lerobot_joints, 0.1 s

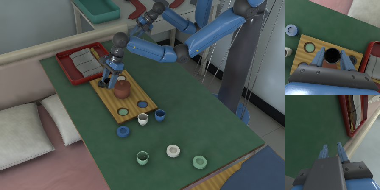R joints 4 -6 134 3 -86 -93, 502 -235 87, 67 0 -75, 75 0 67, 33. L joints -2 46 71 -9 -97 -157, 742 225 130, 34 15 -93, 40 -92 0, 49. Torso joints 547. Base. Camera 884 1376 1097, -20 -71 -67, -97 25 2
{"right_j1.pos": 4.3, "right_j2.pos": -5.6, "right_j3.pos": 133.7, "right_j4.pos": 3.0, "right_j5.pos": -86.4, "right_j6.pos": -93.4, "right_grip.pos": 35, "left_j1.pos": -2.4, "left_j2.pos": 46.1, "left_j3.pos": 71.1, "left_j4.pos": -9.5, "left_j5.pos": -97.3, "left_j6.pos": -156.9, "left_grip.pos": 52, "t1.pos": 546.9, "forward.pos": 0.0, "left.pos": 0.0, "turn_left.pos": 0.0}

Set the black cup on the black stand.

{"right_j1.pos": 4.3, "right_j2.pos": -5.6, "right_j3.pos": 133.7, "right_j4.pos": 3.1, "right_j5.pos": -86.4, "right_j6.pos": -93.4, "right_grip.pos": 35, "left_j1.pos": -4.7, "left_j2.pos": 47.5, "left_j3.pos": 68.4, "left_j4.pos": -9.5, "left_j5.pos": -96.1, "left_j6.pos": -156.4, "left_grip.pos": 48, "t1.pos": 546.9, "forward.pos": 0.0, "left.pos": -0.1, "turn_left.pos": 0.0}
